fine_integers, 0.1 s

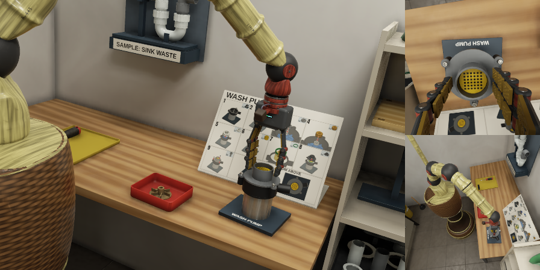R 487 -520 167, -1 0 -100, 18 98 0, 68. Base. Camera -635 -738 666, 88 32 -36, 38 -92 11
48702,-51955,16700,-2756,-31227,-43,6846,0,0,0

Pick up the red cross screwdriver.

48726,-51948,16742,-2755,-31224,-45,6846,-5,2,1
